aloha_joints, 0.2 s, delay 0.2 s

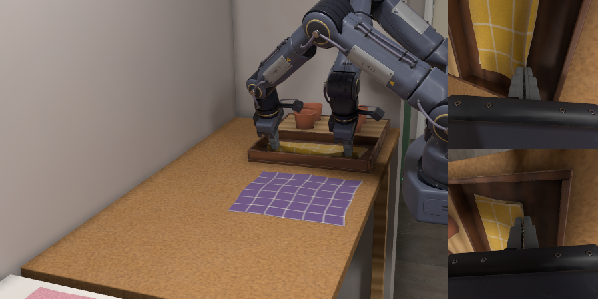R joints -17 52 27 113 -56 73 87, 335 -63 40, -1 -42 -91, 2 91 -42, 2. L joints -17 60 4 74 1 45 17, 549 -66 40, -1 -42 -91, 2 91 -42, 2. Torso joints 481. Base. Camera 83 1415 550, 37 -87 -32, -93 -38 -5
[-0.289, 1.051, 0.071, 1.290, 0.025, 0.784, 0.290, 0.02, -0.299, 0.913, 0.476, 1.968, -0.983, 1.269, 1.521, 0.02, 0.481, 0.000, 0.000, 0.000]

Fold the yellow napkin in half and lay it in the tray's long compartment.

[-0.236, 1.052, 0.090, 1.321, 0.033, 0.750, 0.237, 0.14, -0.337, 0.974, 0.460, 1.927, -0.991, 1.271, 1.549, 0.14, 0.481, 0.000, 0.000, 0.000]
